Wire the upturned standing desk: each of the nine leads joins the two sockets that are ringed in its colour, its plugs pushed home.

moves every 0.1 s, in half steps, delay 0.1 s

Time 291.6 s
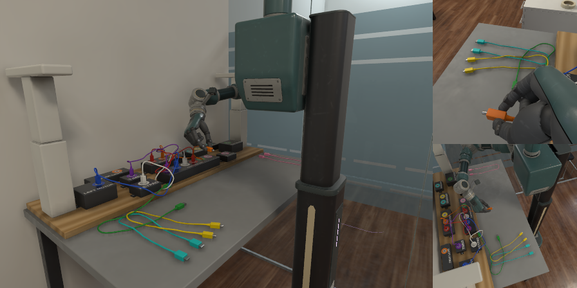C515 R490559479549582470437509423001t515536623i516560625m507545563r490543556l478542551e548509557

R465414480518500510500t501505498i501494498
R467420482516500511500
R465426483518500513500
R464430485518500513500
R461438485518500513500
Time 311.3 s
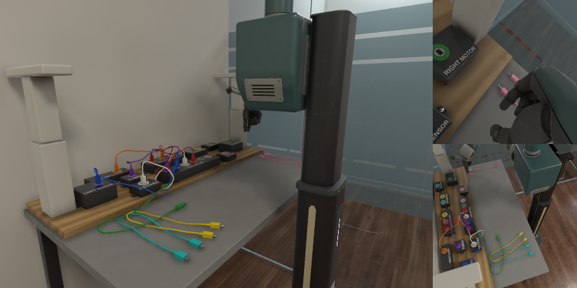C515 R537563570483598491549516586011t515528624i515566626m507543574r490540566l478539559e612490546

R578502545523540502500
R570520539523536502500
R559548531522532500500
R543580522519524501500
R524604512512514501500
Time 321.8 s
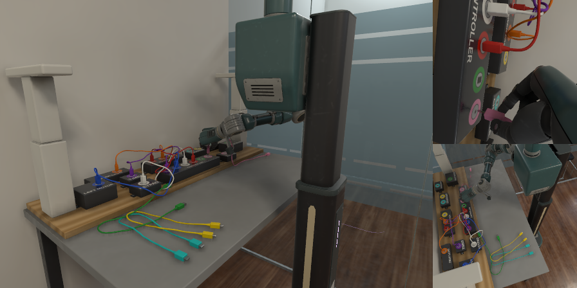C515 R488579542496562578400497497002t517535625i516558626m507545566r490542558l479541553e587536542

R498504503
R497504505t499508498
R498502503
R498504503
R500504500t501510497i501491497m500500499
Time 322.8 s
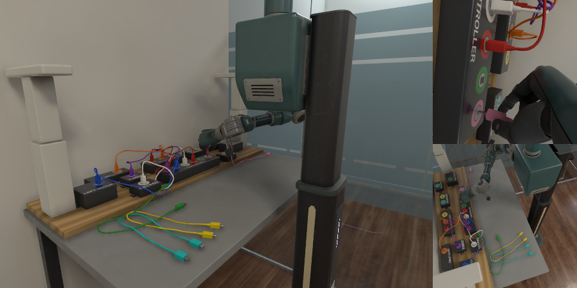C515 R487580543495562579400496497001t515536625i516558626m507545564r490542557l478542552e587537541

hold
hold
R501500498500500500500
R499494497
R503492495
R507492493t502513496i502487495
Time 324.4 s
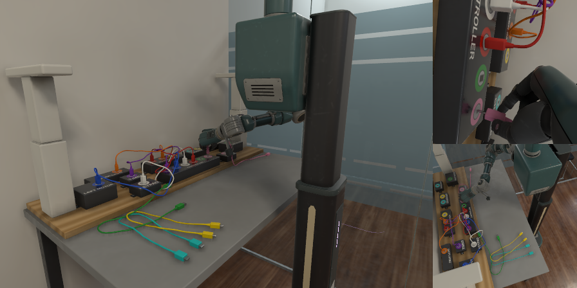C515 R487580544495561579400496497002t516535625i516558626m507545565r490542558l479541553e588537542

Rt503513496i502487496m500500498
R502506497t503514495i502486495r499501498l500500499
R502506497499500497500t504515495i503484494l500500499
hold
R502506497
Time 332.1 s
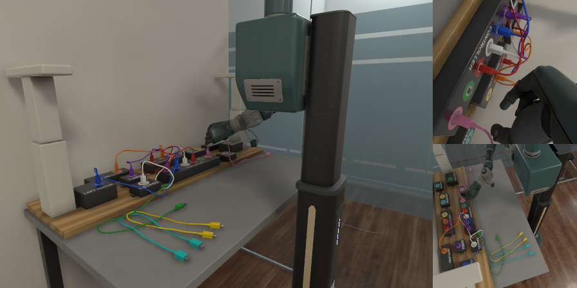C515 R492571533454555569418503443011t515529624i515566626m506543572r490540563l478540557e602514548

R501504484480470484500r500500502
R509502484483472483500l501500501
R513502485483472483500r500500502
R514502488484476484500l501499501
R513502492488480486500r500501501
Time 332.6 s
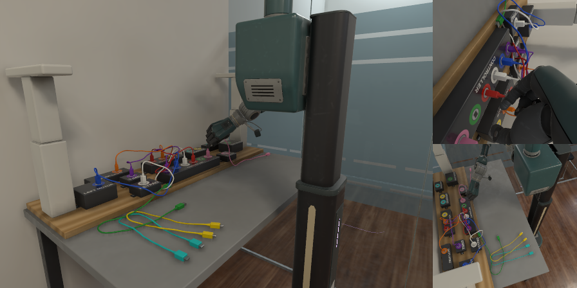C515 R493572529448572546436502423011t515528624i515566626m507543574r490540566l479540559e603503550

R516502491490480486500e493462510
R517502493492482487500
R519502494492482487500
R521504490491480484500
R523502492491478484500
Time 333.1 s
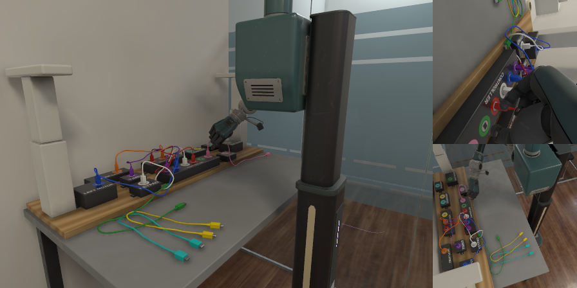C515 R498573527450581531450502413011t515528624i515566626m507543574r490540566l479539560e601495552

R532502496489476480500
R542504500489472478500
R548502504490468476500
R552502509491468474500
R553502515494470474500
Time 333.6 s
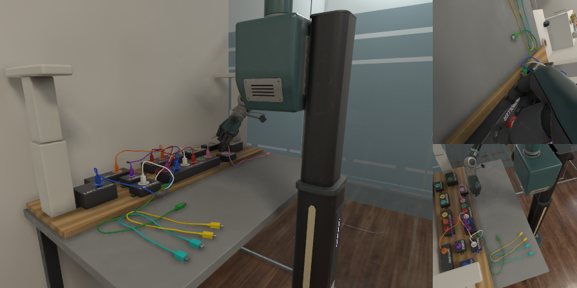C515 R508575528461591512473501404011t515528624i515566626m507543574r490540566l479539560e602493552

R556504522495470475500
R558506528497470473500
R559506534498470472500
R560506539501468471500
R562506548502468472500
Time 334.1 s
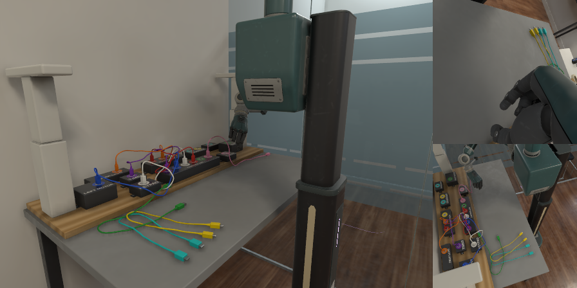C515 R524576534481598500500500400011t515528624i515566626m507543574r490540566l479539560e601493553

R560506554504470473500
R559506558505470472500e478494511
R560506564508470471500e476498510
R559506570509468472500e476500510
R557506576511468474500
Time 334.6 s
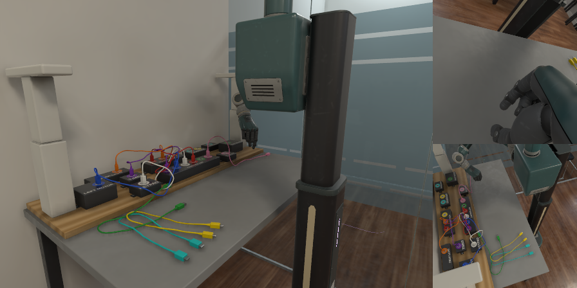C515 R540578550504600501528500404011t515528624i515566626m507543574r490540566l479539560e597493555

R551506581513468475500
R547506586513470475500
R544508591514470476500
R540508596517468475500
R538506597519468477500
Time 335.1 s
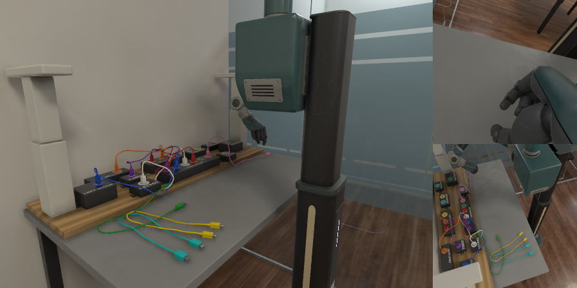C515 R554580573522596514554500416011t515528624i515566626m507543574r490540566l479539560e590494557

R532506598518470478500e459504510
R525510590518472481500
R514524571515478486500
R511538544511484491500
R507542522
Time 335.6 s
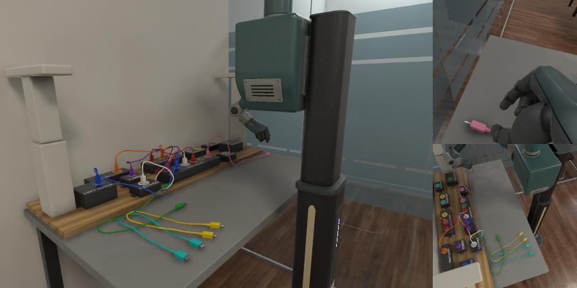C515 R561584595532589531571499430011t515528624i515566626m507543574r490540566l479539559e581496559

R503536507
R499520497
hold
R499500497
hold
hold
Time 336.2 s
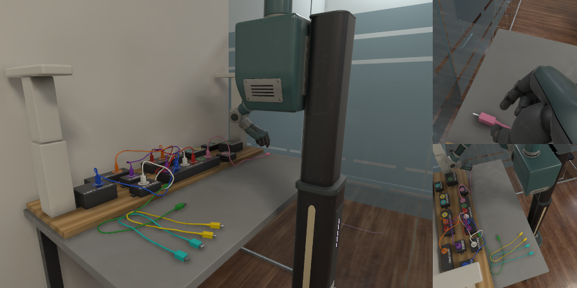C515 R561590597532588534573500431011t515528624i515566626m507543574r490540566l479539559e577500560

R505512496506500495500
R511524498512502489500
R513530499514502488500
R513530499514502488500
R509530497515502486500
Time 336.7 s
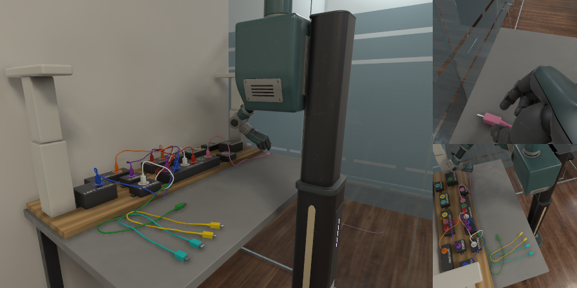C515 R563595598539583540572500431011t515528624i515566626m507543574r490540566l479539559e574503559

R505530496514502488500
R502528497510502492500
R502524497
R502514497
hold
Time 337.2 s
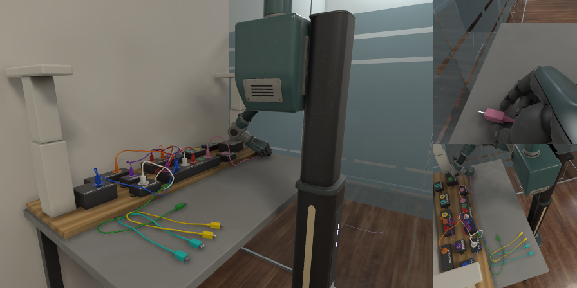C515 R565602598546576546571500429011t516528624i515566626m507543574r490540566l479539559e567510558

hold
Rt499502500i500497500
Rt499504500i500494500
hold
Rt499504500i500493499
Rt499504500i500493500
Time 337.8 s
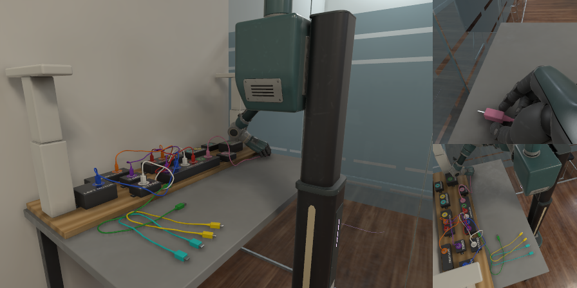C515 R565602598546576546571500429007t516531624i516562626m507543574r490540566l479539559e567510558

Rt499504500
Rt499501499i500498499
Rt499506498i501494497m500500499r500500499l500500499
Rt500511496i502489495m500500497r500500497l500500497
Rt500514496i502487495
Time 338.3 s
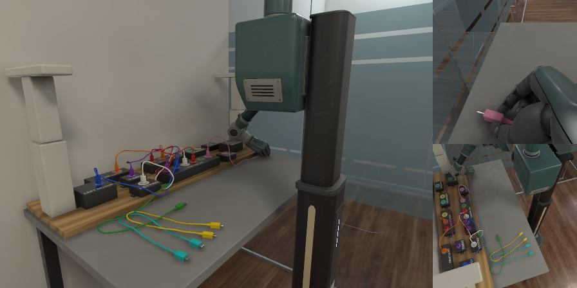C515 R565602598546576546571500429003t516533624i516557625m507543574r490540566l479539559e567510558

R502498497m500500497r500500497l501500497
R502484497m500500497r500500497
R501466498m500500497r500500497l501501498e508476506
R498446496501500503500t500509497i501492497m500500497r500500497l500500498
R495440494504500505500t501505499i501496499m500500497r500500497l500500498
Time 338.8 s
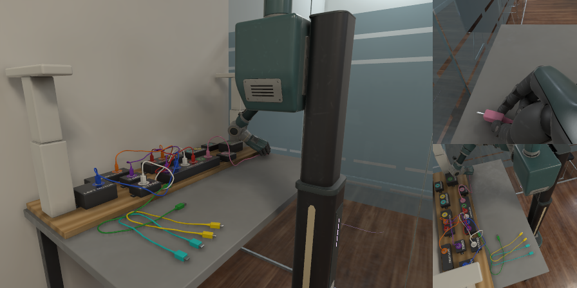C515 R565600598545576546571500429001t516534624i516557625m507544569r490540561l479540555e568508559

R491454489509500511500m500500497r500501498l500501498
R486474485512498518500m500501498
R480484484514500525500r499502499
R477486481518504530500
R475486480517508531500
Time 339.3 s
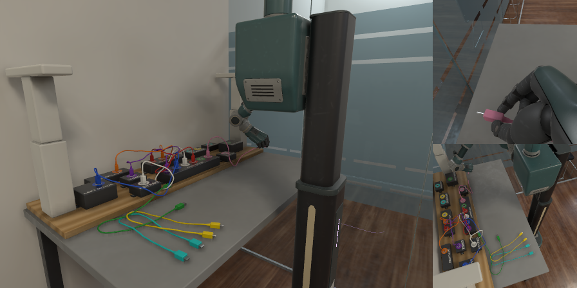C515 R561590596535578552570515430003t516534624i516558626m507545565r490541558l479541552e579499559

R475486480516508533500
R477488481513510534500
R477488481510514534500
R474486482510516534500
R474486482509518533500
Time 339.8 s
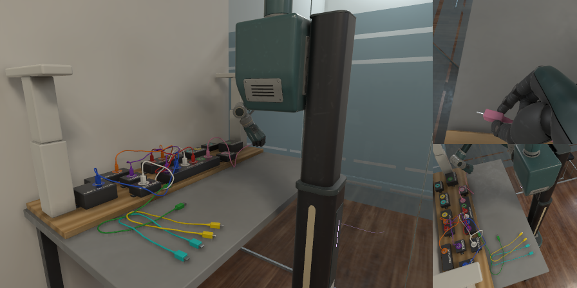C515 R554587592518578560555543428003t516534624i516558626m507545565r490542558l479541552e591495557

R474488482508520530500
R474488482507520532500
R472488481507520532500
R475486480506522531500
R475488480506524531500
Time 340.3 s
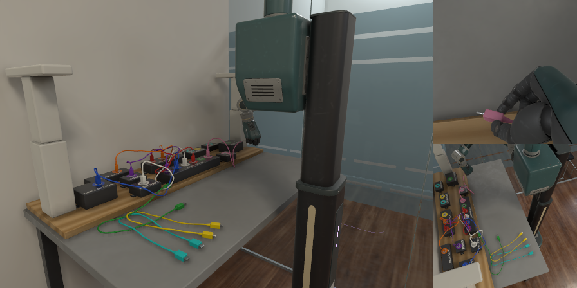C515 R546584588507576564526561425003t516534624i516558626m507545565r490542558l479541552e599493553

R474488482506524531500
R474488482504524529500
R472488481502526528500
R472486481502526528500
R471486482502526528500
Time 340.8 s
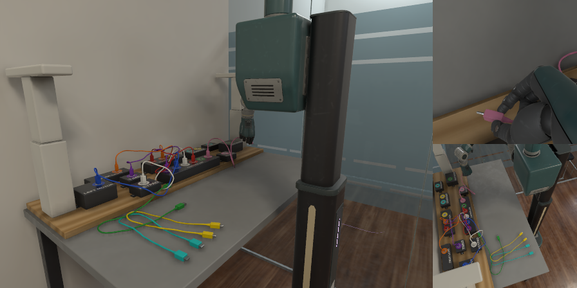C515 R540581584502575566496566425003t516534624i516558626m507545565r490542558l479541552e605491550

R472488481502526528500
R472488481502526528500
R472488481502526528500
R474486482501528527500
R471486482501528527500
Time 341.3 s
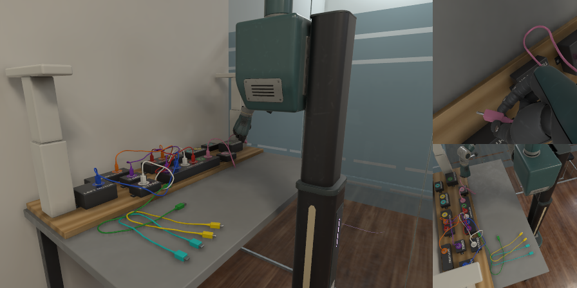C515 R531578579499574567459561432003t516534624i516558626m507545565r490542558l479541552e609490548

R471488482502528528500t502505498i500494498m500500501l500500501
R472488481502528528500
R473488479501528527500
R470486479501526527500
R469488481503528527500t499505499i501494498
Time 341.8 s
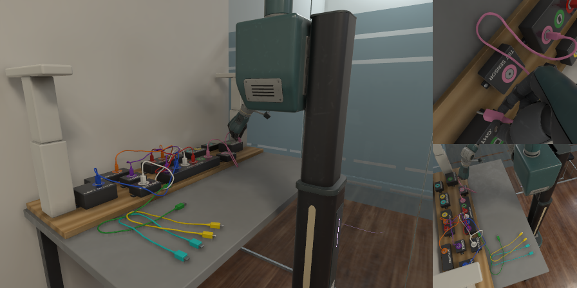C515 R524574575499573568429547448003t517533624i516558625m507545566r490542558l478541553e612490547

R471488482503528527500
R470488479502528528500
R473486479502528528500
R472488481504526529500
R472488481504526529500
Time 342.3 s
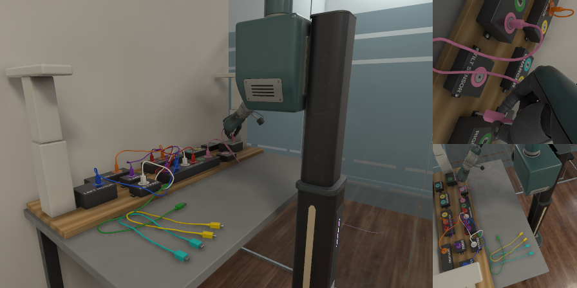C515 R516571571499572570409529469003t516533624i516557625m507545566r490542558l478541553e610491547

R470488479505526528500
R472488481505524528500
R474492482506522526500e473512515
R482512487505518521500e466510518
R487532491504510515500e465516515
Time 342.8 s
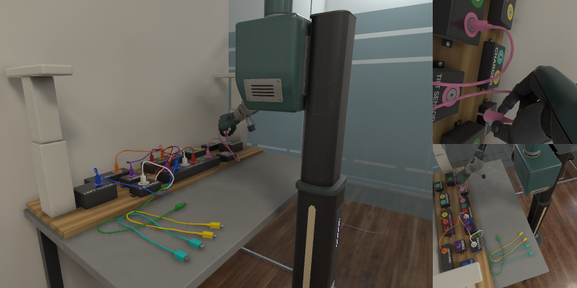C515 R510569567497569572401508489003t516533624i516557625m507545566r490542558l478541553e605494551

R495542494503504507500e474522509
R499538494e484518506
R501522496
hold
hold
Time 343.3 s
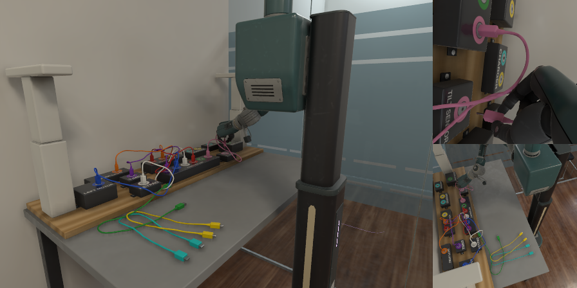C515 R507577566497567574400500496003t516533624i516557625m507545566r490542558l478541553e598498553

R501498498
R501500498
R504510491499500502500
R506520485
R506522487501500503500
R502516494
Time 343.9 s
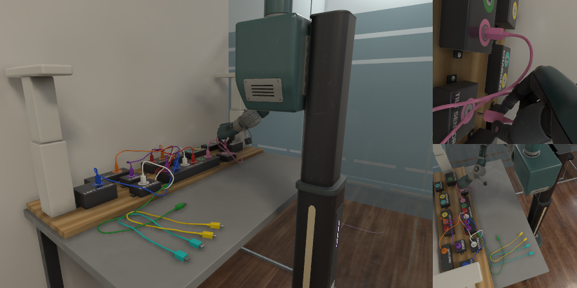C515 R508579565496567574400499496003t516533624i516557625m507545566r490542558l478541553e598499553

R498510499
R496506502
R498504503
R498502503
R498502503
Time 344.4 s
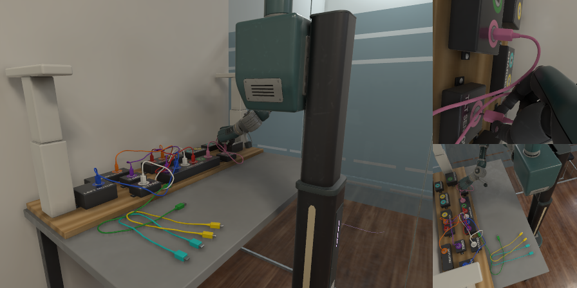C515 R508583565496567574400498496003t516533624i516557625m507545566r490542558l478541553e596500554

R498502503
R498502499
R502502494
R503504492
R503504495
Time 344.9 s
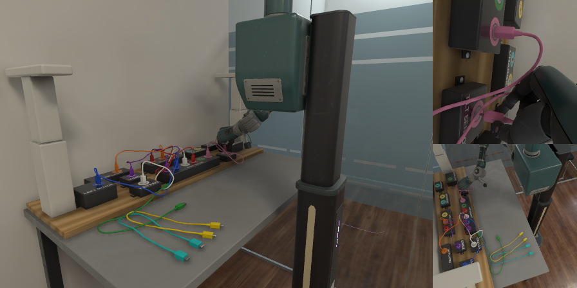C515 R508583566496567574400498496003t515533624i516557625m507545566r490542558l478541553e596501554

hold
Rt500506498i501494498
Rt500508498i501492498m500500499l501500499
Rt501509498i502491497m500500498r500501499
R501500498t501513496i502486495
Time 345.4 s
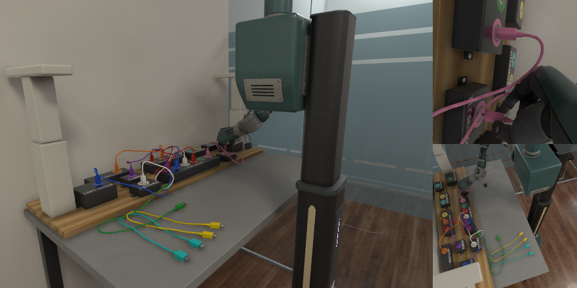C515 R508584565496567574400498496002t515534624i516557625m507545566r490542558l478541553e596501554

R501506498500506500500t503524491i505476489m499500500
R502512497500512500500t505535483i507466480
R499514497500520500500i508465480m500500499r500500499l500500499
R499514497500528500500t505534483
R501516496500536500500t505534483r500500499l500501499
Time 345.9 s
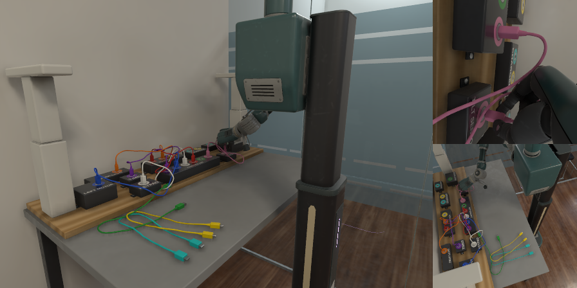C515 R508585565501567574400498503000t514536624i516557625m506545564r490543557l478541552e593503555

R501514496498540499500t506535482i508464479e445528508
R499514497498542499500e441528508
R499512494499538497500
R501510496499526497500
hold
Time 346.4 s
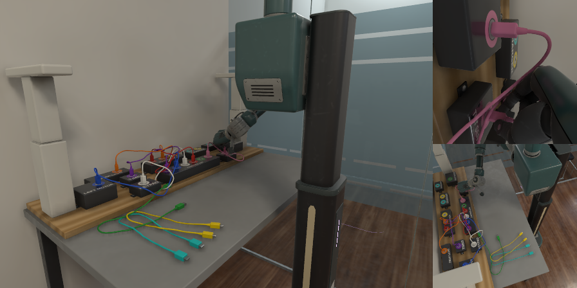C515 R508587566525567570407497536000t513536623i516557625m507545563r490543556l478542551e580510557

hold
R505506496t507534483i508464480
R502504497t505525489i505473487m500500502r500499502l500499501
R501500498t503506498i501494497m500498504r500497504l501499503
R499496497t502492501i499509500m500499509r500498508l501498507
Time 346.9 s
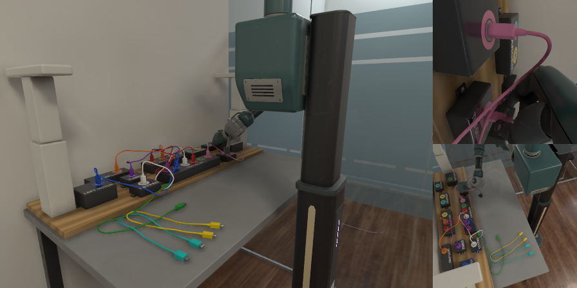C515 R507587566528567569408498540000t513536624i516557625m507545564r490542557l478542551e578511557

R499484494t502490501i499511500l501498506
R496466488t502490500i499511500r500500504
R492438480t501495500i500505500m499500502r500500502l500500502
R487416469t500499500i500501500m499500502
R481408460499498502500t500501500i500499500r500500501l500500501e497470508
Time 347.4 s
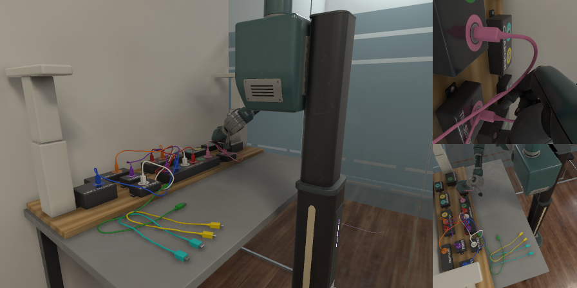C515 R507580564529567568408499540016t515525624i515569625m506544573r490540565l479539558e579509557

R474418450496494502500m500500501
R462444435491488503500t500501500
R452470422488484504500
R447486412485480504500
R446494406482478505500e441510501
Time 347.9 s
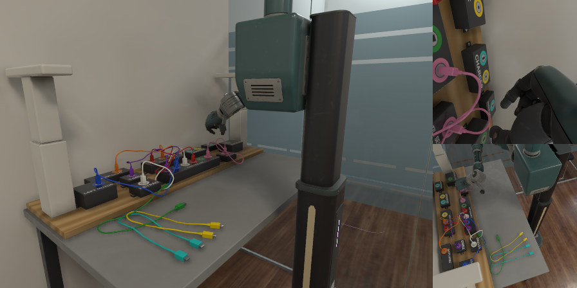C515 R498563550522572566405498532015t515526624i515568625m506543574r490540566l479539559e573505559

R448498400481478504500
R449498401482478505500
R452498398481476504500
R454498398482476502500e436516490
R458498395482476502500e433516485
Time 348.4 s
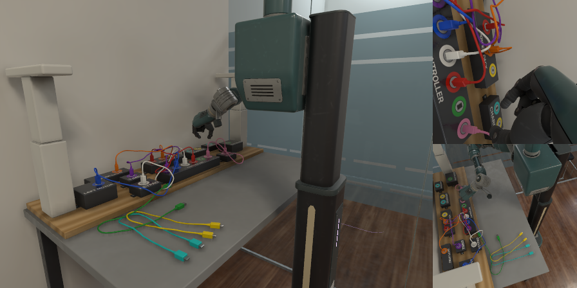C515 R484562525506582557401499513015t515526624i515568625m506543574r490540566l479539559e557510558

R461498395482478502500e433518480
R465498393480478501500e436520477
R468498392481478499500e437520475
R470498392481476496500e439520472
R473498391481476496500e440520468
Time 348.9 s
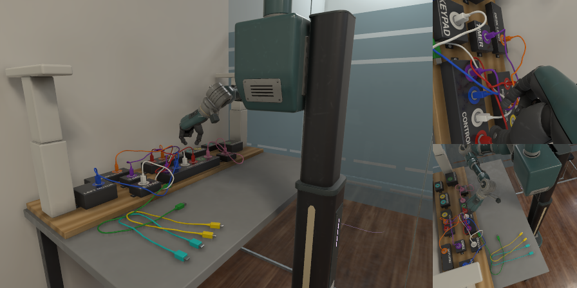C515 R474562497496590542400499492015t515526624i515568625m506543574r490540566l479539559e538515552

R476498391482476497500e440520463
R480500391482478497500e443520460
R485498392481478496500e446520458
R488498392480478494500e449520457
R492498392482476495500e452518454
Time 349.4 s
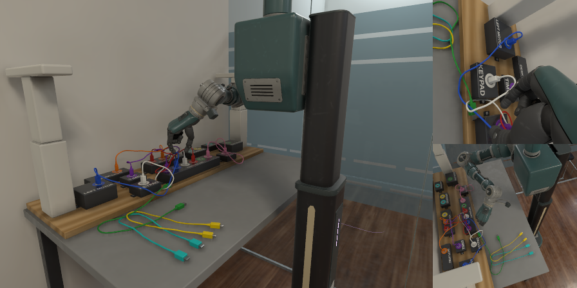C515 R467562469492596526404499472015t515526624i515568625m506543574r490540566l479539559e521521542

R494500393483476493500
R497500396483476493500
R499500397483478493500
R502500399484478491500
R505500399484476489500
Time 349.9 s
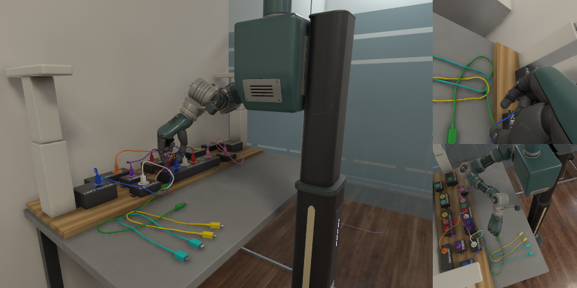C515 R466562441495599509412499452015t515526624i515568625m506543574r490540566l479539559e509526529

R508498401484476489500e466508447
R511498403485478490500e469508449
R513500407485478490500e473510447
R515502408484476489500
R517500412485476487500
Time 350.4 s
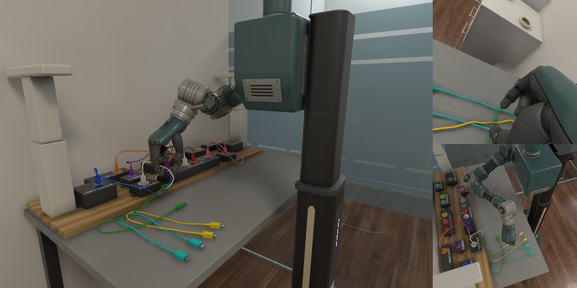C515 R468562416504600495424500435015t515526624i515568625m506543574r490540566l479539559e500529514

R521502414488478486500e489526439
R523512418488478486500e503544436
R523528426489478488500e511546439
R520558443491482489500e532564447
R516584460493488493500e558582452
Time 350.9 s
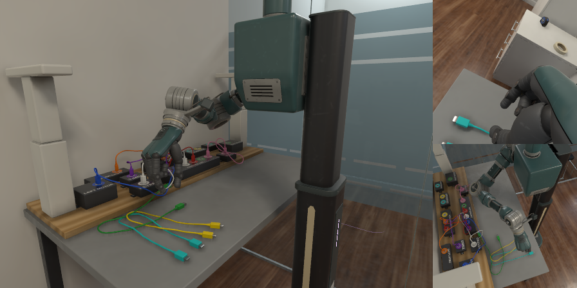C515 R473565394518597486439500421015t515526624i515568625m506543574r490540566l479539559e498537498

R509598480e571584461
R506596492500498500500e564564474
R504576501e544540486
R503550502500500500500e531526490
R502522501e519516494
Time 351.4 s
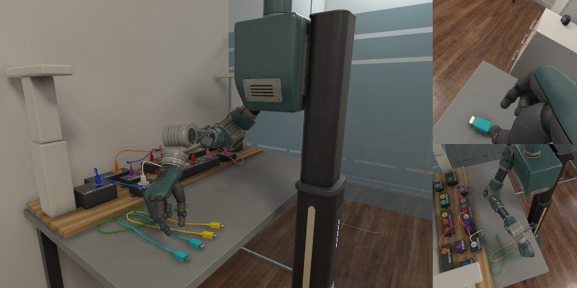C515 R475587388523596485444500417015t515526624i515568625m506543574r490540566l479539559e512554489

hold
hold
hold
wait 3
R502500501
hold
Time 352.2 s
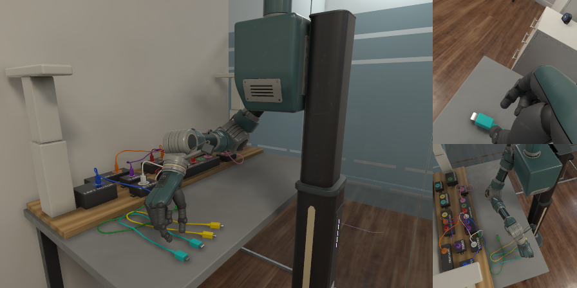C515 R475590388523596484443500418015t515526624i515568625m506543574r490540566l479539559e514556489

hold
hold
R501514498492498487500
R501528496484498474500
R501536496478498468500
R501534496478498468500
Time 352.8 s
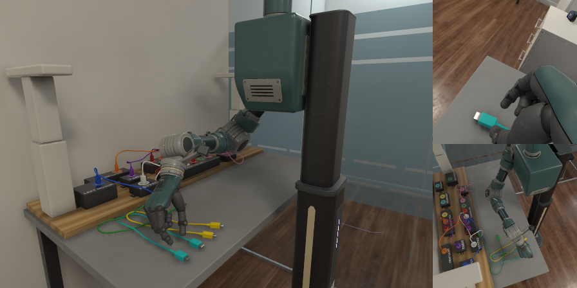C515 R475592388531593479444500417015t515526624i515568625m506543574r490540566l479539559e515556488

R501534498478498468500
R501534498480500469500
R501532498487500481500
R503526499
R503516499
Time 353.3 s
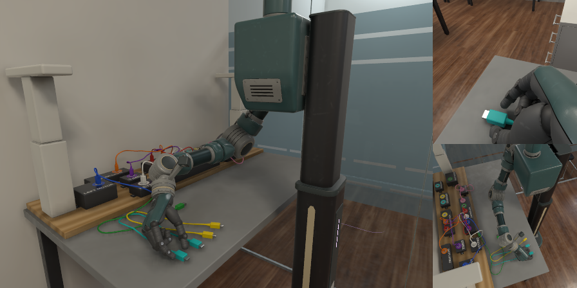C515 R476601387554577465445500416015t515526624i515568625m506543574r490540566l479539559e518559484

hold
Rt499506499i500495499m500500499r500500499
Rt500514496i502486496m500500497r500500497l500500498
Rt501522493i503479493l501500497
R502502501t500516495i502485495m500500497r500500497
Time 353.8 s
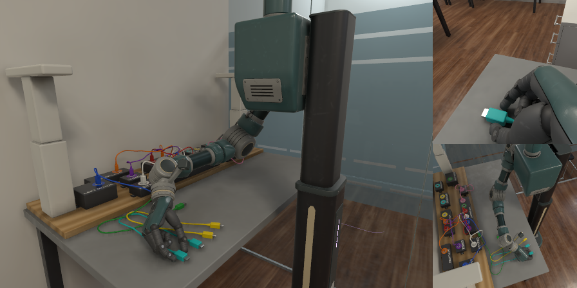C515 R476602387554576464445499416006t517532623i516562624m506543573r490540565l478539559e518559483

R500498500t498506499i500495499m500500497r500500497l501501497
Rt498497501i499503501m500500497r500500497
Rt498495501i499505501m500500497r500500497l500500498
Ri499504501r500501499l500500499
Rt498496501m500500501r500501501l500500501
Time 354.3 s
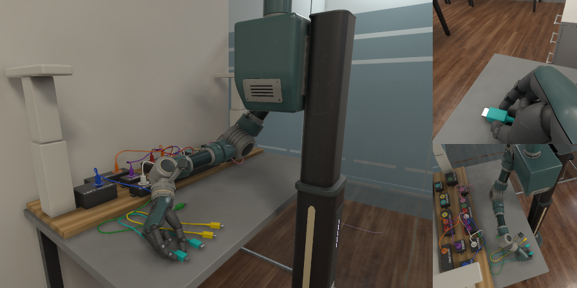C515 R476602387554577465445500416006t517532623i516563624m506543568r490540560l479540555e518559483

Rm500500503r500501503l500500502
R503502499t499501500i500499500m500500504r500500503l500500503
Rt499506499i500494499m500500502l500500501
Rt500510498i501490498m500501498r500501498l500500499
Rt500513496i502487496m500500497r500500497l501501498
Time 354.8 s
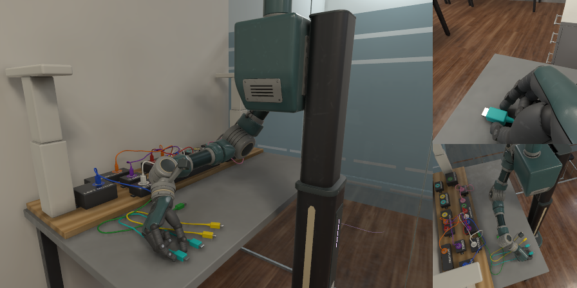C515 R476602387554577465445500416007t516531624i516563625m506543571r490541563l478540557e518559483

R504500498m500500497r500500497l501501498
R510492492t500512496i502488496m500500497r500500497l500501498
R519480487t500507498i501493498m500500497l500500498
R528460481t500503500i500497500m500500497r500501497l500500498
R536440476m500501498
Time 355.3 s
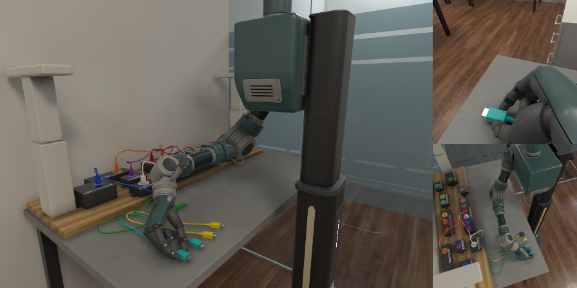C515 R478600386554577465445500416003t516534623i516561624m506544566r490541559l479541553e519560484

R541418473t500504499i500495499r499501499
R540400474t501506498i501493498
R529390479t501508498i501492498l500501499
R516386487t501509497i502491497r500501499e463474504
R507386497t501510497i502489497m500500499e441454518
